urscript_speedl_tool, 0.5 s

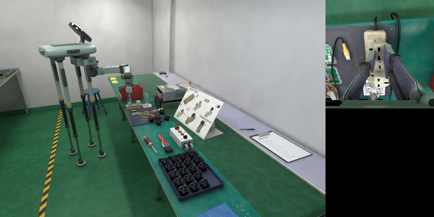R -320 708 1760, 0 100 0, -30 0 95, 17. Base. Camera 781, 0 41 91, 100 0 0

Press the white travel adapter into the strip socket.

speedl(in_tool([-0.001, -0.001, -0.055, 0.00, 0.00, 0.00]), a=5)
rq_move(220)
set_base([0.000, 0.000, 0.000])
